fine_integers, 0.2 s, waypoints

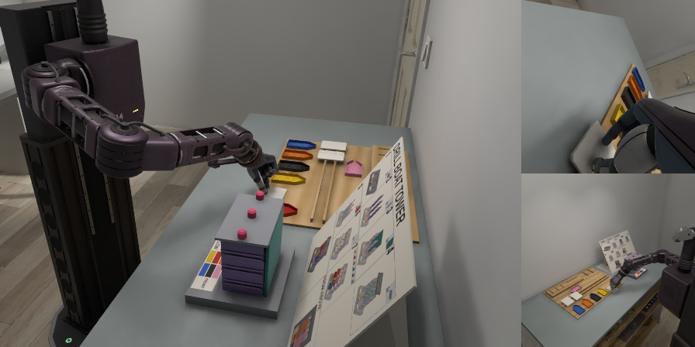R 466 126 844, 33 12 -94, -33 94 0, 8, tips 11 24 104, 13 54 105, 6 36 61, -8 34 54, -18 33 49. Base. Camera 996 -731 1419, -47 74 -47, 84 54 1
46608,12648,84395,-4720,27458,865,818,1149,2429,10432,1275,5374,10484,576,3640,6064,-822,3422,5399,-1827,3309,4861,0,0,0

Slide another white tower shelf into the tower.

46028,12407,85221,-4753,27517,795,1214,1257,2067,10505,1231,5823,10551,568,3656,6009,-823,3424,5416,-1768,3310,4913,-60,15,-1
